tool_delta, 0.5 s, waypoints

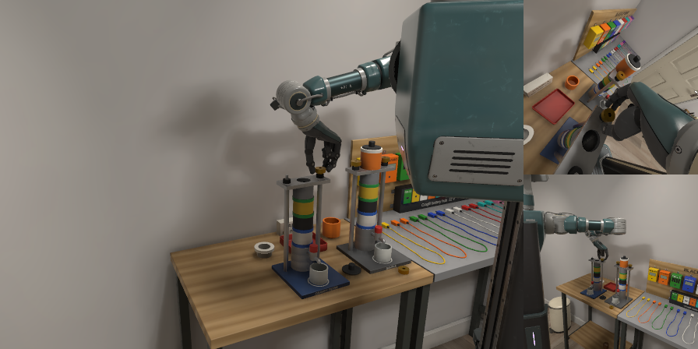R 156 295 1041, 0 100 -1, 85 1 53, 32, tips 15 23 125, 24 70 126, 6 71 126, -10 41 65, -21 40 59. Base. Camera 595, 0 29 96, 100 1 0

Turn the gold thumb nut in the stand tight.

R501499501500499361499t500500500i500500500m500500500r500500501l500500501 B500500500
